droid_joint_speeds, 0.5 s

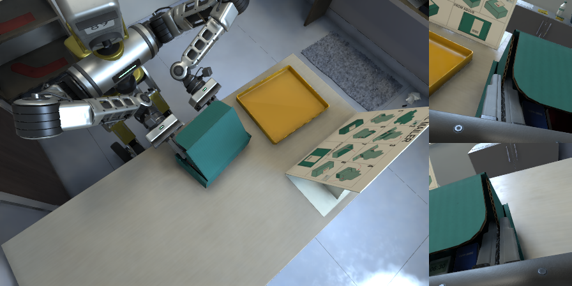R joints 139 15 -127 134 -137 82 136, 461 -71 117, 96 -3 -27, -5 -100 -5, 2. L joints 130 33 -122 140 -146 88 123, 460 128 118, 96 6 -27, 8 -99 6, 2. Torso joints 236. Base. Camera 685 -224 854, -23 31 -92, 73 68 5

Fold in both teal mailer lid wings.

[0.00, 0.00, -0.01, 0.02, -0.05, 0.03, 0.01, 1.00, 0.00, 0.00, 0.00, 0.01, -0.02, 0.00, 0.01, 1.00, 0.000, 0.000, 0.000, 0.000]
